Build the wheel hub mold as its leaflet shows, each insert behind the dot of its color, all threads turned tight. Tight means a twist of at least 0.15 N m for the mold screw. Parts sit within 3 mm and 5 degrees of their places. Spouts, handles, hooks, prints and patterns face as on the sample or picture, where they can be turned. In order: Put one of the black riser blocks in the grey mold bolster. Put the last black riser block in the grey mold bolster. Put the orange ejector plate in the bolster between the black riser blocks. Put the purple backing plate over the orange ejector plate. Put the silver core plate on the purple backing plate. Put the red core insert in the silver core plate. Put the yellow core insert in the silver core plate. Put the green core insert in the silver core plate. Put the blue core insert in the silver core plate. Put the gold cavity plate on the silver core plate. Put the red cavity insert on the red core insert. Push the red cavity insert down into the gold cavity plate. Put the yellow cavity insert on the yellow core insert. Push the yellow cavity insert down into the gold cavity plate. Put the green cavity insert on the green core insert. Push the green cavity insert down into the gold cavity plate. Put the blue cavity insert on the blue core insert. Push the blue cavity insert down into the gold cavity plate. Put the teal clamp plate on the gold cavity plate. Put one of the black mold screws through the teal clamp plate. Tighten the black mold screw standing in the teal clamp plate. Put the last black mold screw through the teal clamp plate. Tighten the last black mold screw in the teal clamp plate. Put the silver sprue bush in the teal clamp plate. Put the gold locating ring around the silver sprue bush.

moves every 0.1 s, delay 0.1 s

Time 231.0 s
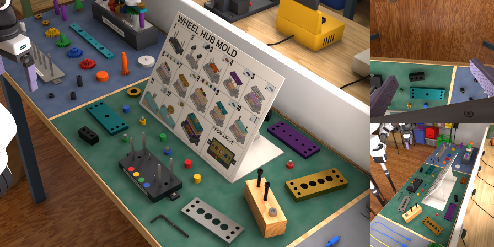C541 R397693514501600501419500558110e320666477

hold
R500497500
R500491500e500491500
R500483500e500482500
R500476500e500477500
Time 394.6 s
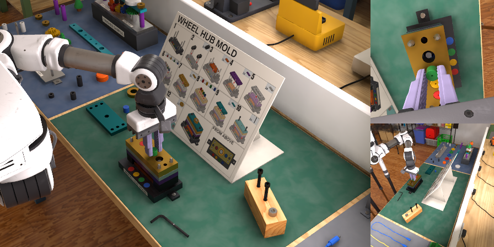C541 R481727487501600500420501440017e392669507

hold
hold
R500500500
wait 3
R500500500500500500510
hold
hold
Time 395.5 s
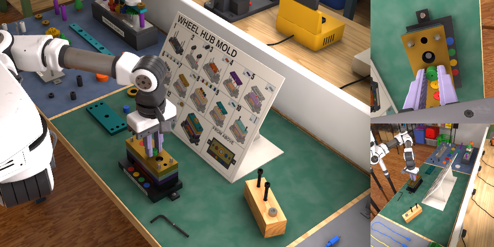C541 R481728487501600500420501440017e392669507

hold
hold
R500495500
R499488500
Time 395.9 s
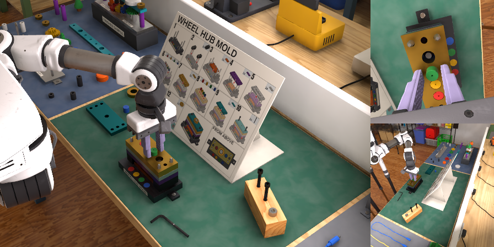C541 R481728487501600500420501440027e392669507

R499489500
hold
hold
R500500500500500500473
hold
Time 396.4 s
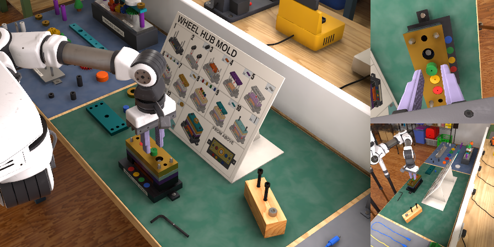C541 R481724487501600500420501440027e392667507

hold
hold
hold
hold
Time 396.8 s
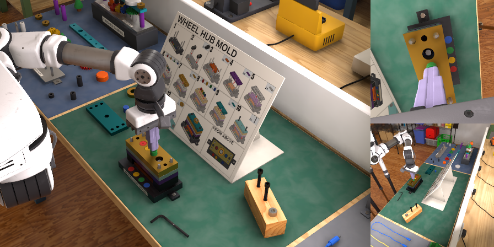C541 R481724487501600500420501440000e392667507

hold
R500502500
R500505500
R500507500
R500507500
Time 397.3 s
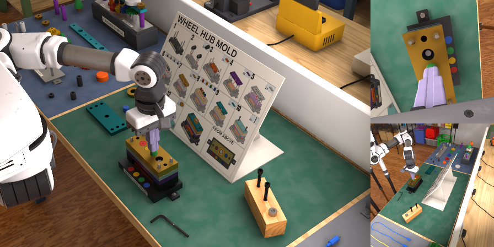C541 R481726487501600500420501440000e392668507

R501508500
R501511500
R500511500
R500509500
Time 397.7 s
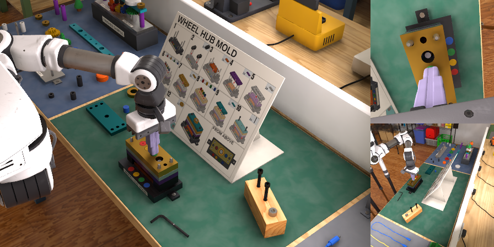C541 R481728487501600501420501440000e392669507

R501506500
R501505500
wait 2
R501499500
R500490500500500500536
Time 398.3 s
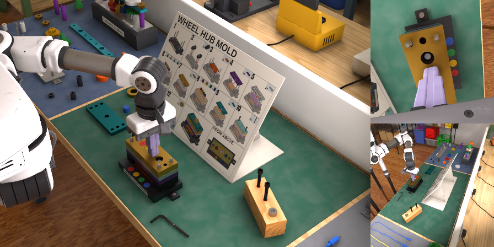C541 R481729487501600500420501440000e392670507

R500474502500503500500
R497464506499506500500
R492473521499510501500
R487488539500513501500
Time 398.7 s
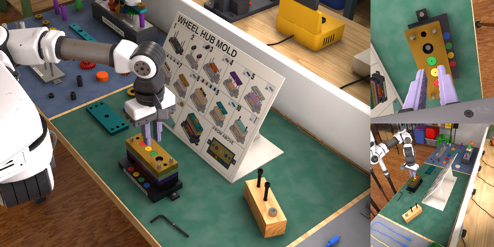C541 R480718489501600500417501445025e391666506

R483498549500515500500
R481500552500515500500
R482502552500515500500
R482503552500516500500
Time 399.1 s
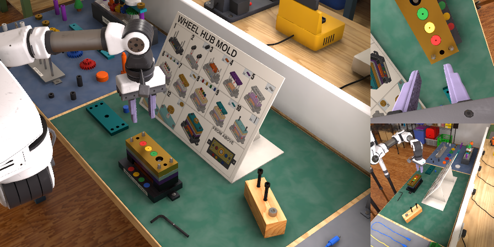C541 R473717509500600500407500464036e383669503

R482507552500516500500
R482511551500516500500
R483516550501515500500
R484520549501515500500
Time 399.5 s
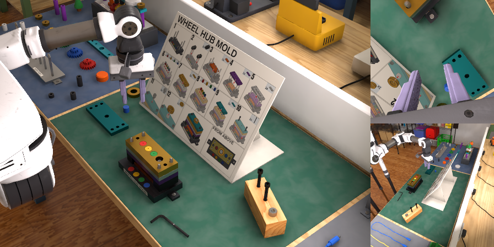C541 R465720531500600499401500486036e380673502

R484524547501515500500
R485527545501514500500
R488528538501512500500
R491527529501510499500
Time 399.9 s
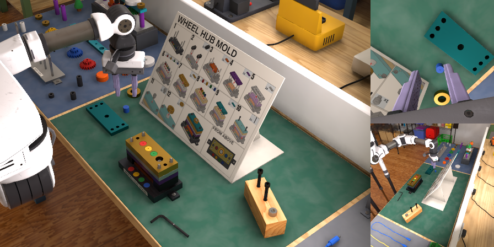C541 R458730551500600500400500507036e381679503

R495523517501506499500
R499517507502502499500
R501509501
hold
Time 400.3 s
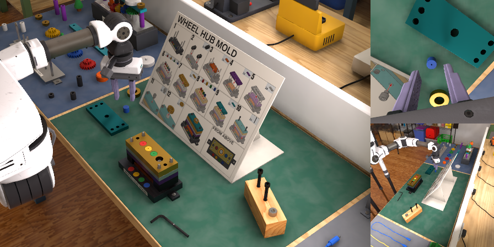C541 R456739557501600501401501514036e382684504

R500500500
R500500500
R500501500
R500504499
R500508499
R500514499
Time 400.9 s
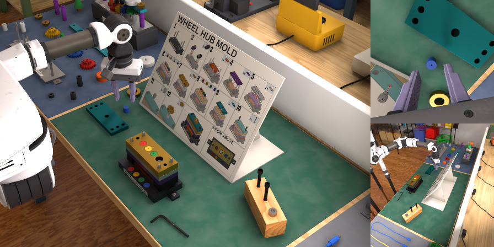C541 R456740557501600501401501514036e382684504

R501518500
R501517500
R500511500
R499506500
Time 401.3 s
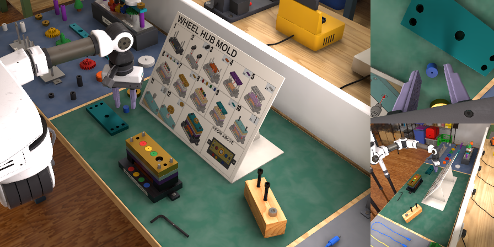C541 R456746557501600501401501514036e382687504

R500502500
hold
R500500500500500500464
hold
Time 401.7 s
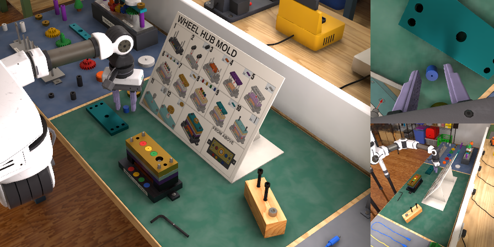C541 R456748557501600501401501514036e382688504

hold
hold
hold
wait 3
R500494500
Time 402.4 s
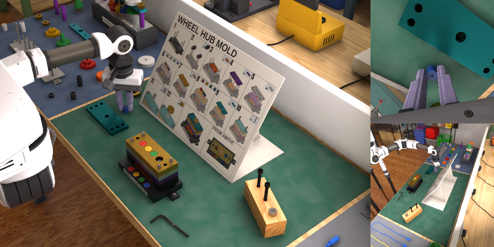C541 R456748557501600501401501514017e382688504

R501487499
R502476494
R504469488500499500500e497487499
R508471478500494501500e497489499
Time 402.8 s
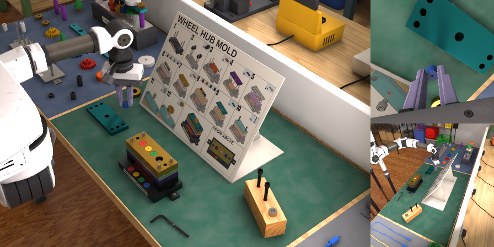C541 R457741555501600502401501514017e381685504

R512478467499488501500
R515482460499485500500
R516482456500485500500
R516483454500486500500
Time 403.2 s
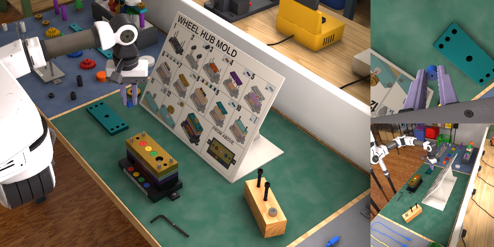C541 R462731541501600501400501497017e380681503

R516483454499486500500
R517483454499486500500
R517483454499486501500
R517483454499485500500
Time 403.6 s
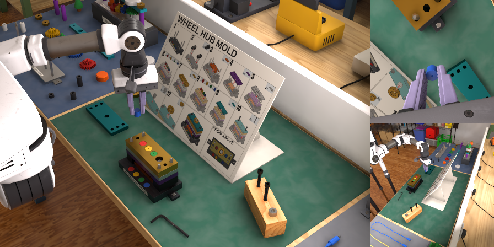C541 R469724521500600501403501477017e380676503

R517484454499485500500
R517486455500486500500
R517489455500486500500e519491507
R518494454499486500500e522492508
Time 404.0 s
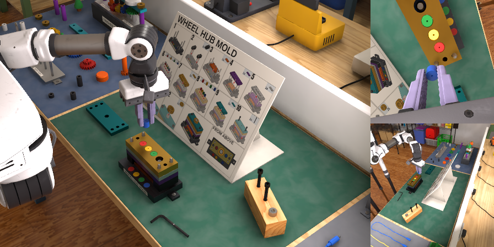C541 R476718501500600501410500457017e386670505

R518499455499487500500
R515509463500490499500
R511517474500493499500
R506519486499496499500
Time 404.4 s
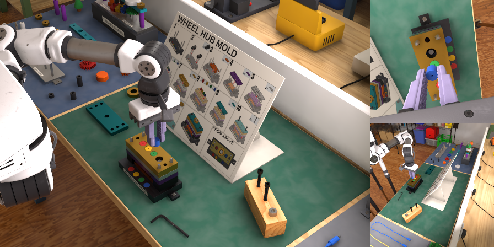C541 R483719484500600501418501442017e395667508

R503515495
R500508499500500499500
R500502500
hold
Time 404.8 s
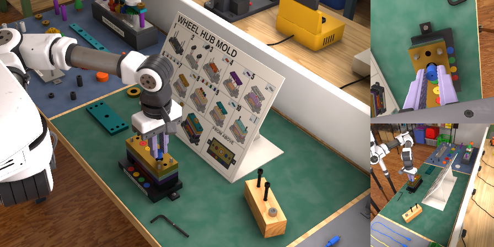C541 R484724482501600500420501440017e397669509

hold
R500504500
R500507500
R500507500
R500505500
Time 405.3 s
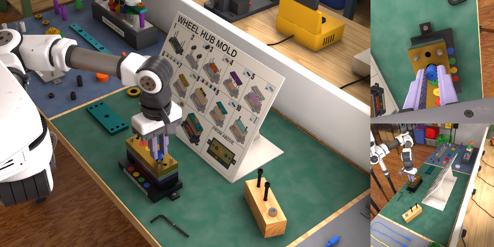C541 R484726482501600500420501440017e397670509

hold
R500502500
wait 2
R500500500
R500498500
R500497501
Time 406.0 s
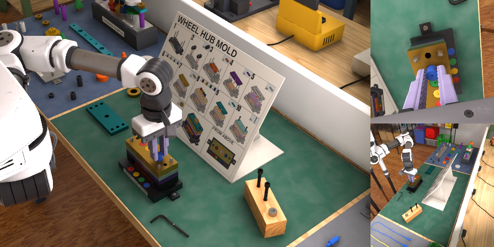C541 R484727482501600500420501440017e397670509

R500498501
R500500501
R501502500
R501502500
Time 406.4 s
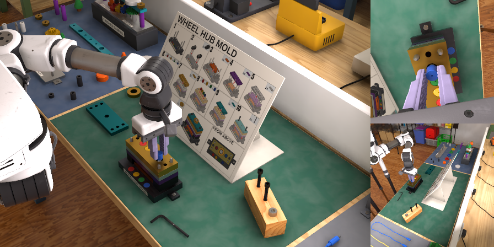C541 R484726482501600500420501440017e397670509

R500502500
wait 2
R500500500
R500499500
hold
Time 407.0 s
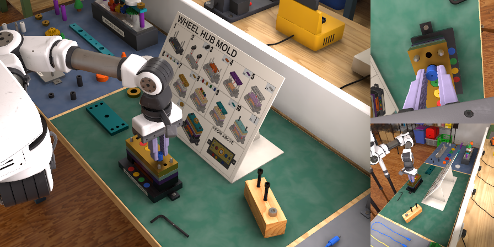C541 R484727482501600500420501440017e397670509

R499499499
R499500499
R500501500
R500502500
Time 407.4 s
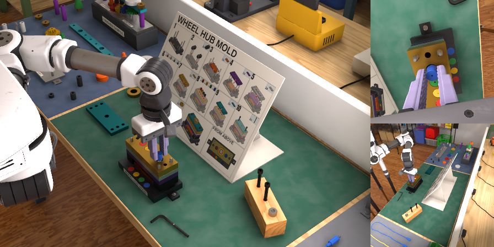C541 R484726482501600500420501440017e397670509

R500503500
hold
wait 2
R500502500
R500503500
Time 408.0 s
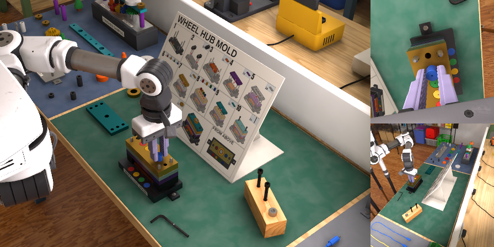C541 R484727482501600500420501440017e397670509

R500504500
R500504500
hold
hold
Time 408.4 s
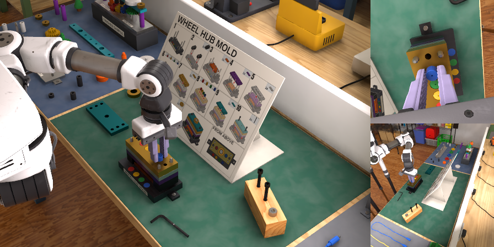C541 R484728482502600500420501440017e397671509

R500500500
hold
hold
hold
R500500500500500500510
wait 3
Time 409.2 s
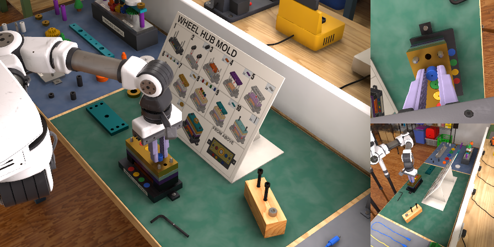C541 R484728482501600500420501440024e397671509

hold
R500495500
R500488500
R500489500
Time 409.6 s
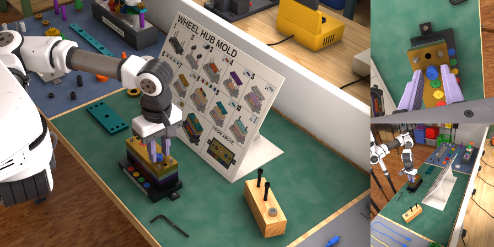C541 R484727482501600500420501440027e397670509

hold
hold
R500500499500499500473
hold
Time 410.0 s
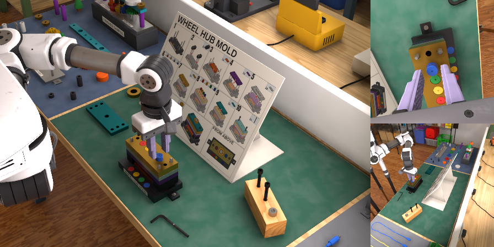C541 R484724482501600500420501440027e397669509

R500500500
hold
hold
hold
